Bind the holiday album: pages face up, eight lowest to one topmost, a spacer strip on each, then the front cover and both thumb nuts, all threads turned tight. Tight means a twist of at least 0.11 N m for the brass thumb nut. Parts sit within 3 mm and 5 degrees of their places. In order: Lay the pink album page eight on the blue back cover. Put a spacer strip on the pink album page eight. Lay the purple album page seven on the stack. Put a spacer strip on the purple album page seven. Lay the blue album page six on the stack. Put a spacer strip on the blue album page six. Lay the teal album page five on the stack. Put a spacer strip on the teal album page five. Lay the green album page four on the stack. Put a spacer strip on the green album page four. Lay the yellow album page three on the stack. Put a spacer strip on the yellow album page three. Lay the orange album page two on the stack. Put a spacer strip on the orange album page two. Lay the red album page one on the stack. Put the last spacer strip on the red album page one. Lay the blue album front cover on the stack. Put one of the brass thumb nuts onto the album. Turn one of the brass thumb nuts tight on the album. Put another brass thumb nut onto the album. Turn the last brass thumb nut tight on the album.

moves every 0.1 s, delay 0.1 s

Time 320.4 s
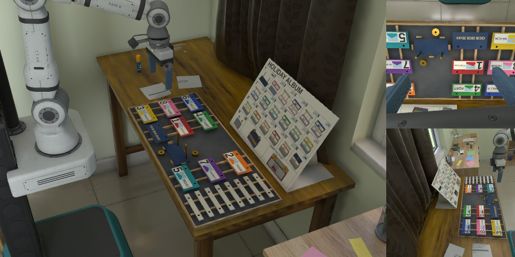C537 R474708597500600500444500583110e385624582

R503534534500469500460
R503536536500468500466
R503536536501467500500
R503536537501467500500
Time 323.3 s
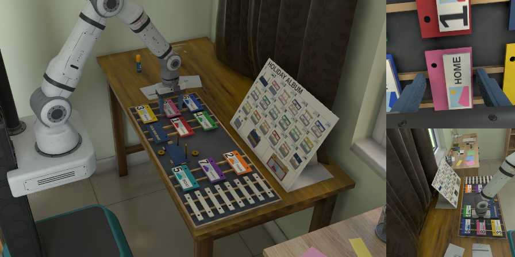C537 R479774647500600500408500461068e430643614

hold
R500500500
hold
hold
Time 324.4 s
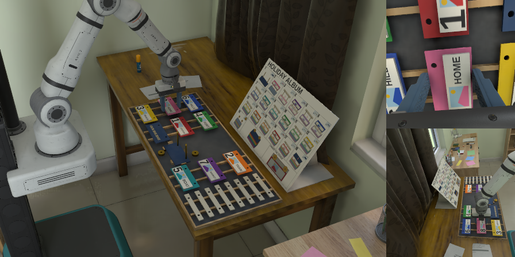C537 R480769643500600500408500461057e426639608

R503482445
R504483443
R504484442
R504484443
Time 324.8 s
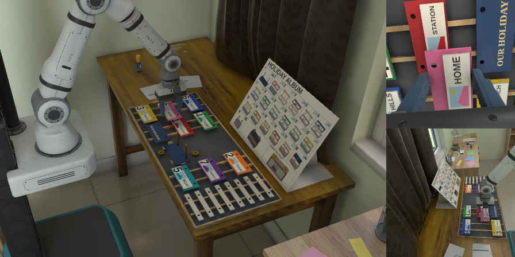C537 R481761621500600500408500461057e421633596

R504485442
R504487442
R504489441
R505493441
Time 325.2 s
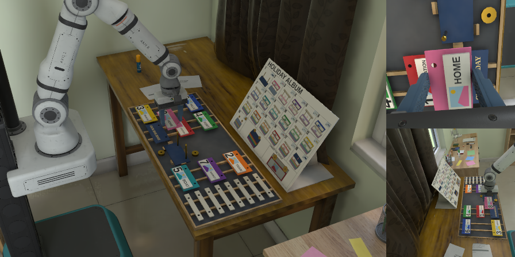C537 R482756598500600500408500461057e416631586

R505496443
R504500453
R503501466
R501501482
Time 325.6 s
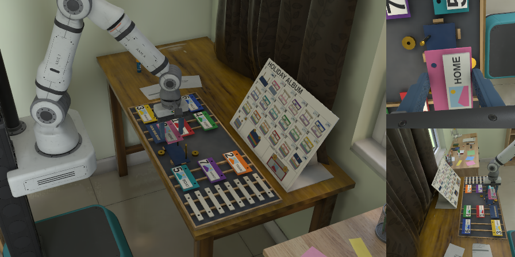C537 R483754577500600500408500461057e416630579

R501501494500500500500
R500500500
hold
hold
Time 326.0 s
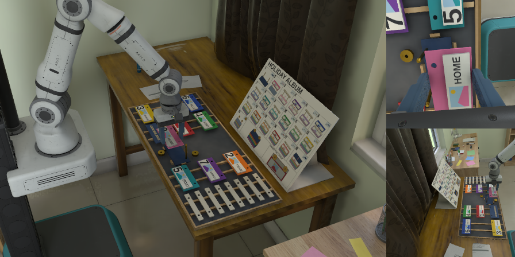C537 R483755574500600500408500461057e417631579

R506502502
R513504505
R515506506
R512507505
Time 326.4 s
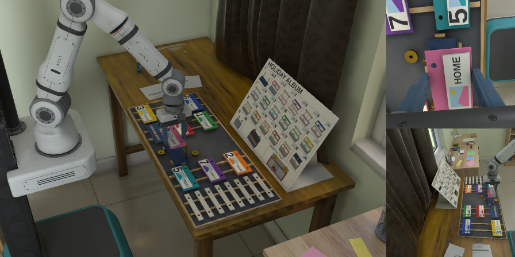C537 R487756575500600500408500461057e420632579

R507508503
R503510501
R501514500
R500519499
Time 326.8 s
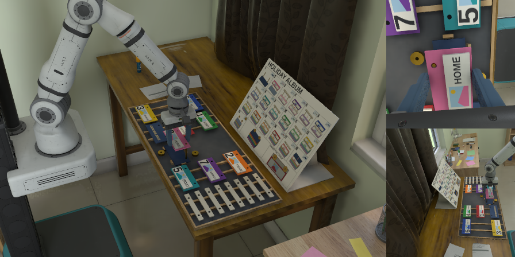C537 R489759576500600500408500461057e424634579

R500525500
R500529500
R499527500
R499521500
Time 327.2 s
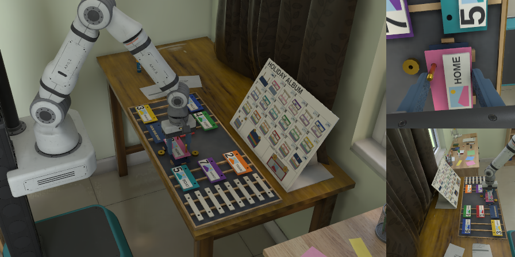C537 R489771576500600500408500461057e432638579

R500513500
R500507500500500500510
R500503500500500500508
hold
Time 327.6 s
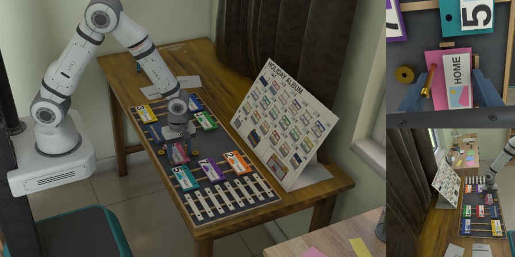C537 R489775576500600500408500461065e435640579

R500500500
hold
hold
hold
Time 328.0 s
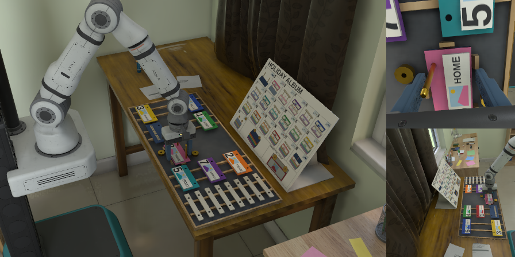C537 R489775576500600500408500461065e435640579

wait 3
R500493500
R500484500
R500468500
R500454499
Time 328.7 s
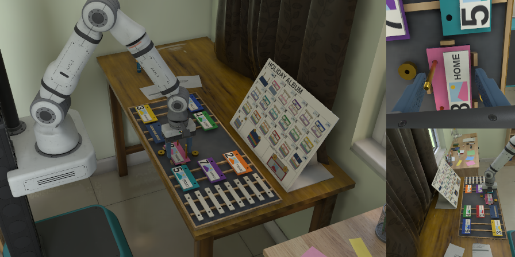C537 R489769576500600500408500461065e431637579

R501445496
R502446489500500500460
R507464471500500500460
R511484452500500501460
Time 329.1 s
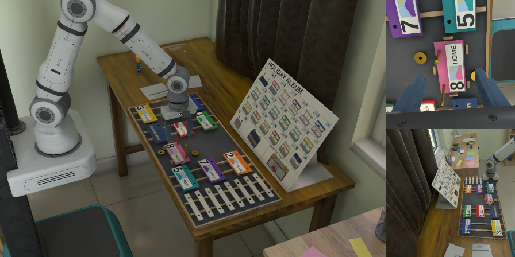C537 R490749571501600500408501461064e418631578

R514498441500500501460
R515501439500500500468
R514500440
R514501439
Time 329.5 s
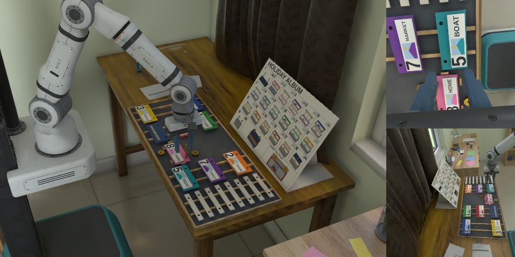C537 R495748547500600501408501461028e423634569

R514501439
R514501439
R514504440
R513510445
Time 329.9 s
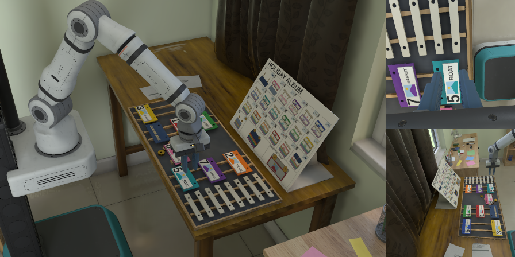C537 R500749523500600501408501461023e429640557

R508529463
R504546483
R501548497
R500535500
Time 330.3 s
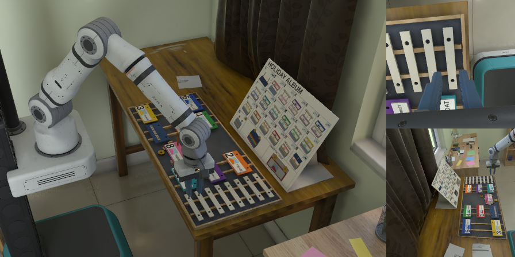C537 R502761513500600501408500461023e436646550

R500518500
hold
hold
hold
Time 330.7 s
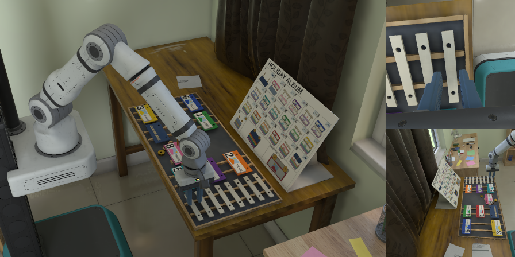C537 R502768513500600500408500461023e439650548

R499508500
R499515500
R499516500
R500510500
R499505501
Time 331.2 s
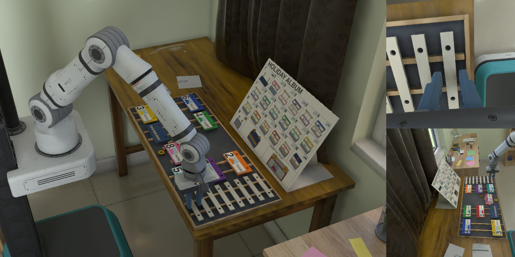C537 R502773513500600500408500461023e441652547

hold
R500500500
R500499500500500500478
hold
R500500500
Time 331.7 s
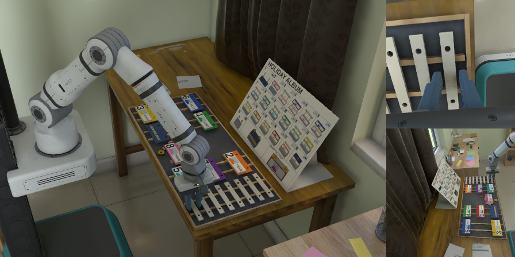C537 R502774513500600500408500461023e442652547

hold
hold
hold
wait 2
R500493500
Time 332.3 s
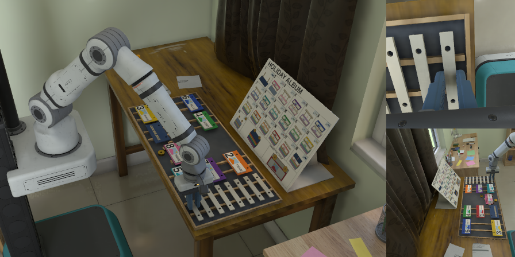C537 R502774513500600500408500461015e442652547

R500486502
R497481516
R494480532
R492481547
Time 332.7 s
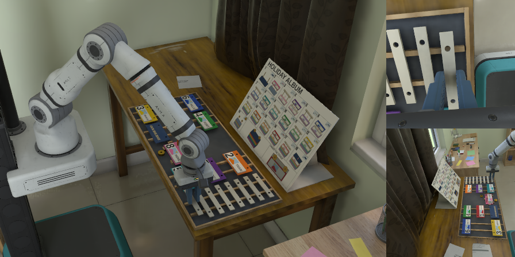C537 R501767519500600500408500461015e438648552

R491482552
R490484555
R490484555
R490486556
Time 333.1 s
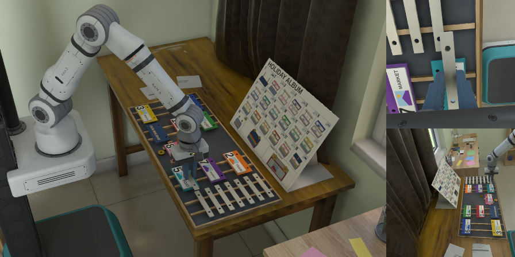C537 R498761541501600500408500461015e432640564

R491488556
R491491556
R491493556
R490495557
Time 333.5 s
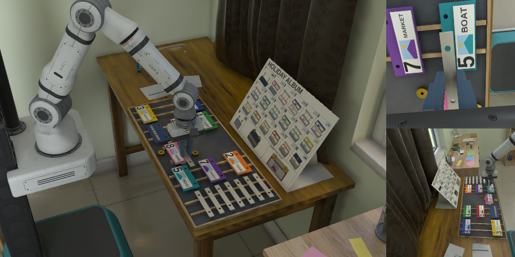C537 R495757563500600500408500461015e426635574

R491497554
R492499544
R495500531
R497500517
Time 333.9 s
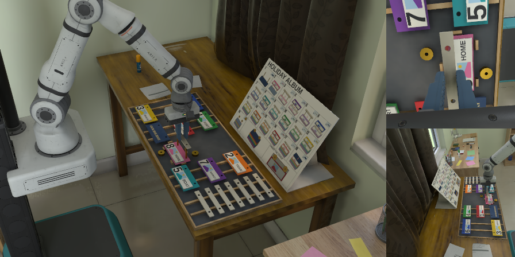C537 R492756581500600500408500461015e423633581

hold
hold
hold
hold
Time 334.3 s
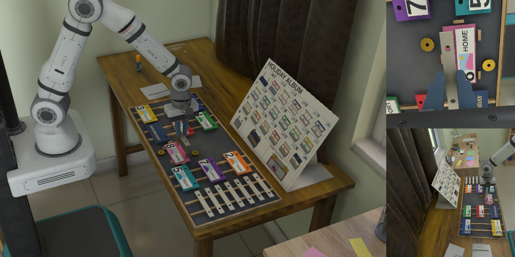C537 R492756583500600500408500461015e423633582

R500502500
R500504499
R500507499
R501509500
R500513500
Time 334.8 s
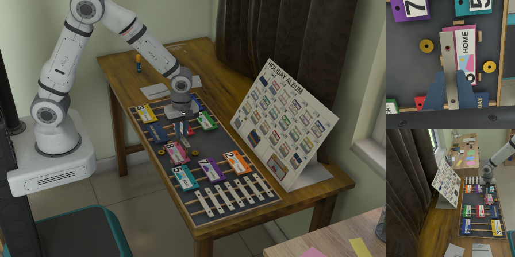C537 R492758583500600500408500461015e424634582

R500518500
R500523500
R500527500
R500525500
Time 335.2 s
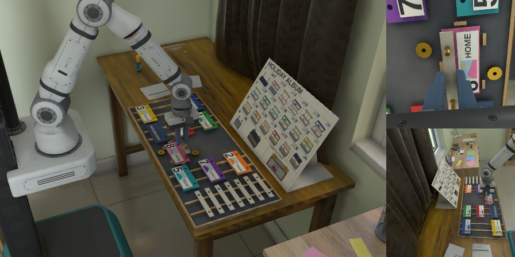C537 R492767583500600500408500461015e431637582

R500519500
R500511500
R499507500500500500510
R500503500500500500508
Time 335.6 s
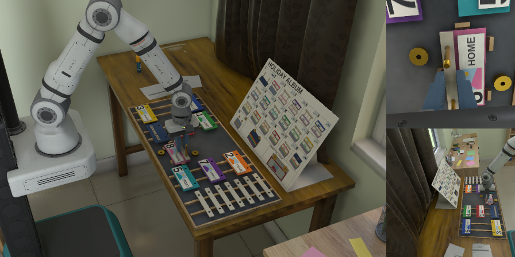C537 R492773583500600500408500461015e435640582

hold
hold
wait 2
R500493500
R500484500
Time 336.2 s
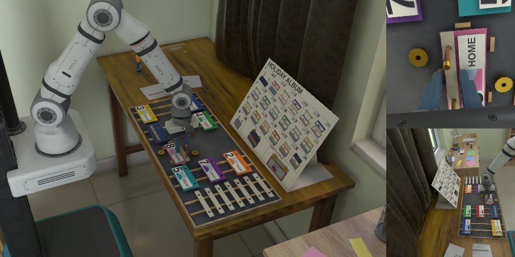C537 R492773583500600500408500461023e435640582

R500470500
R500460499500500500540
R504454495500500500540
R510458490500500500540
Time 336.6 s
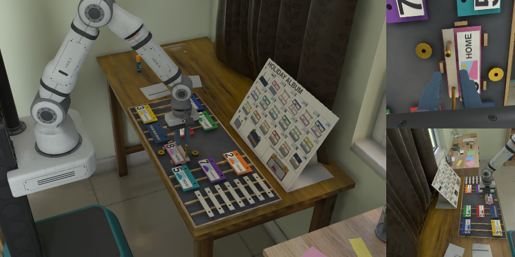C537 R492761583500600500408500461023e425634582

R522480480500500500540
R531505471500500501533
R537520464
R538522464
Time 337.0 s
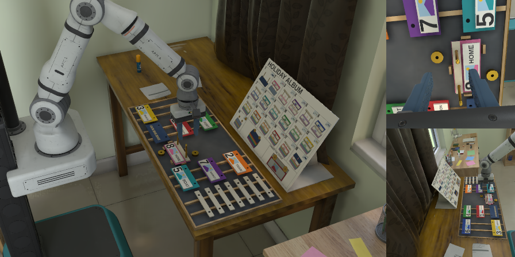C537 R501755574500600500408500461057e431638577

R536521465
R534522467
R526521475
R517517484
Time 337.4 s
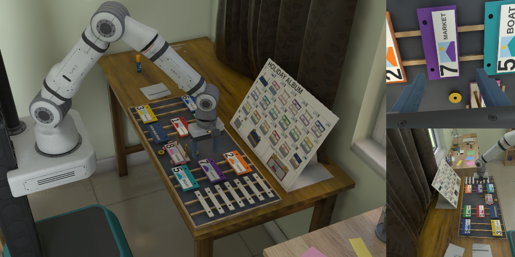C537 R515763560499600501408499461068e444647571

R508510493
hold
hold
hold
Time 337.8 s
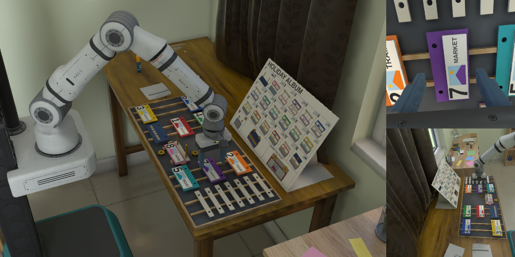C537 R518767557499600500408500461068e447650569

hold
R500510500
R499519501
R499521501
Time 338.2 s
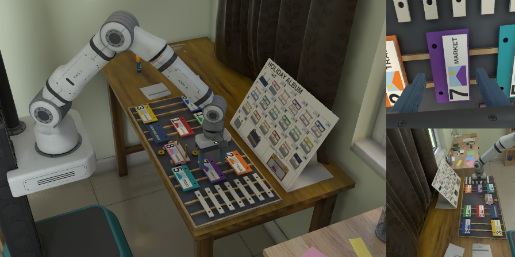C537 R518771557500600500408500461068e448651569

R500512501
R500505500
hold
hold
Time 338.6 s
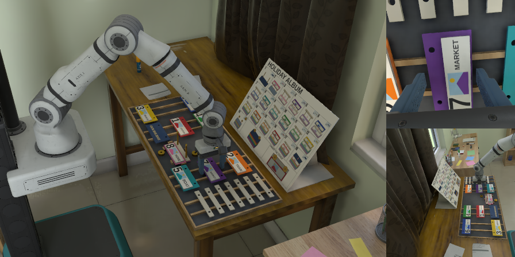C537 R518774557500600500408500461068e450653569

R499499500500500499475
hold
R500500500500500500500
hold
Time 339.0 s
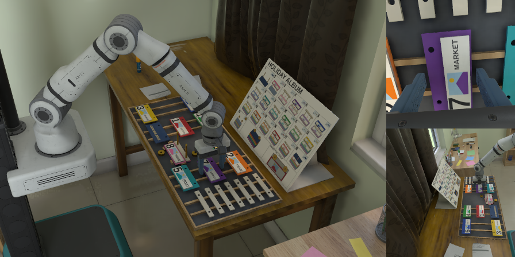C537 R518774557500600500408500461059e450652569

hold
hold
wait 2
R500493500
R499485500
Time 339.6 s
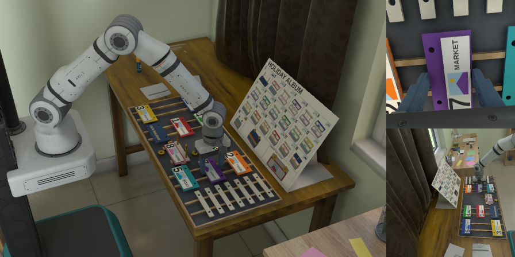C537 R518774557500600500408500461057e449652569

R497470502
R492460506
R481458514
R469466522
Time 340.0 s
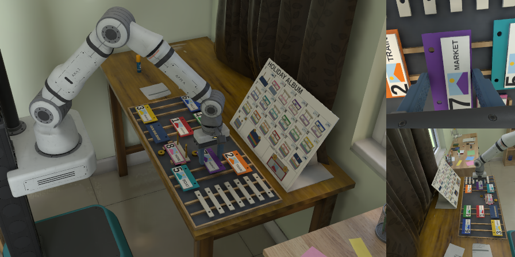C537 R514760560500600500408500461057e441644572

R460480529
R456493533
R455502534
R457504532
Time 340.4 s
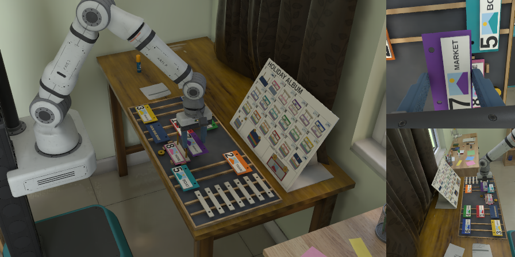C537 R500755571500600500408500461057e430637576

R465503526
R475502518
R487501510
hold
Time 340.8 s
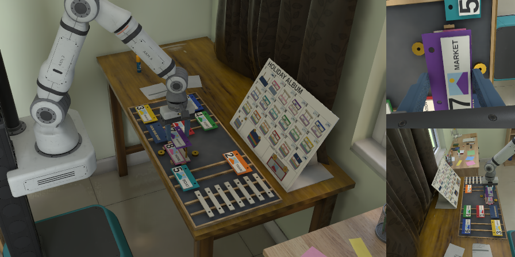C537 R487756581500600500408500461057e421632581

hold
hold
R500502500
R500504500
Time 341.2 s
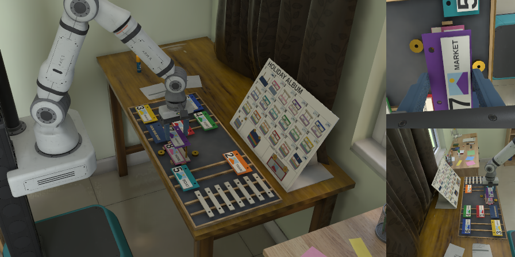C537 R487756581500600500408500461057e421632581

R500507500
R499509500
R499513500
R500517500
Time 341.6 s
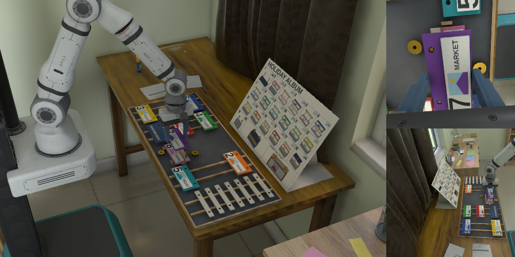C537 R487760581500600500408500461057e423633581

R500522500
R500526500
R500524500
R500519500
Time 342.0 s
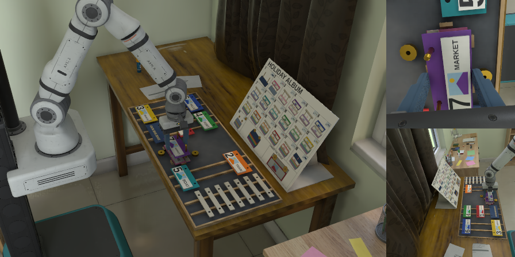C537 R487770581500600500408500461057e430637581

R500511500
R500506500500500500510
R500502500500500500508
hold
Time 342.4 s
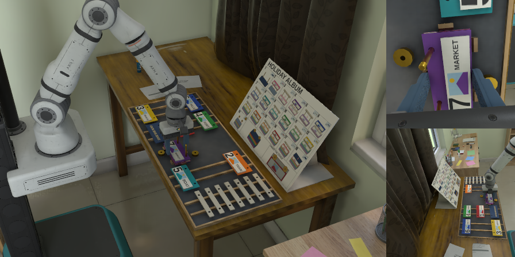C537 R487773581500600500408500461057e433638581

hold
hold
hold
hold
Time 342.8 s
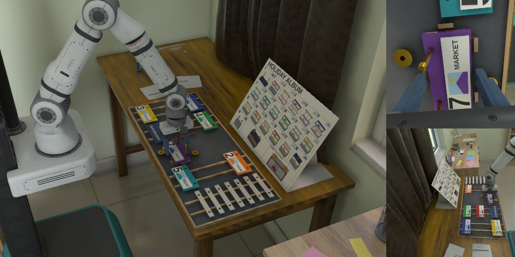C537 R487773581500600500408500461065e433638581

hold
R500493500
R500485499
R500470498
R502460494
R507457482
